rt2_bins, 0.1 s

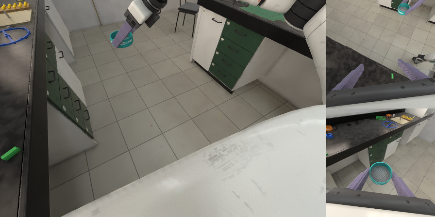R 648 -96 1106, 51 51 -69, 71 -71 0, 81. L 575 351 1234, 26 -32 -91, -78 -63 0, 128. Base. Head -24 54. Camera 137 -31 1338, 53 -24 -81, -41 -91 0

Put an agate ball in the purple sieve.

0 128 128 128 128 128 128 103 128 129 128 128 128 128 0 128 128 135 128 128
